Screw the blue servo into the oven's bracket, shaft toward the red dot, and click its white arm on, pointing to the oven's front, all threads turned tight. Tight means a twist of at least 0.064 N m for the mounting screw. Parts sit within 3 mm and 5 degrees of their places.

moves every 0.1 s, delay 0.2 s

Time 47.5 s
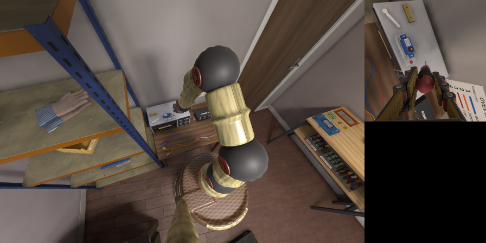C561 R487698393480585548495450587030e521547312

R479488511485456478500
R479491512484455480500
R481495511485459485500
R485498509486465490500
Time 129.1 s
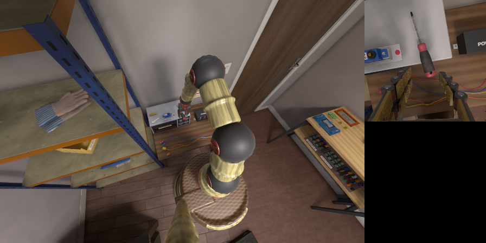C561 R501726397497599510597500523056e519571337

R500509505
R501503500
hold
hold
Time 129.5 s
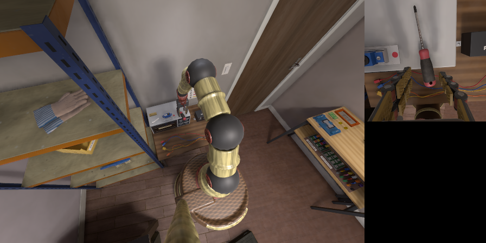C561 R500731401500600498596500529056e518577342

hold
hold
hold
R500499500
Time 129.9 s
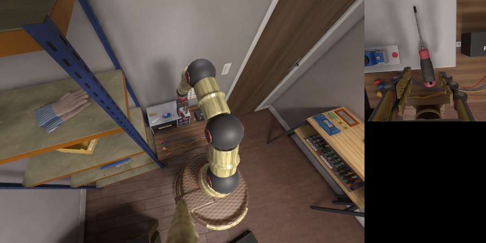C561 R500731401500600499596500528056e518577342

hold
hold
hold
R503502502501492500497
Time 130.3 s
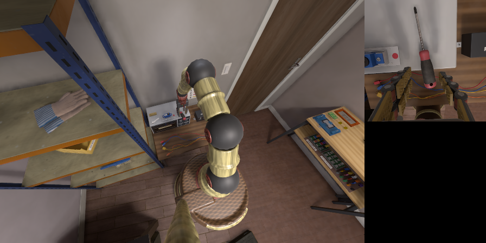C561 R500731401500600499596500528056e518577342

R504507504501485500497
R504517502501488500500
R502522501501494500466
R502520499
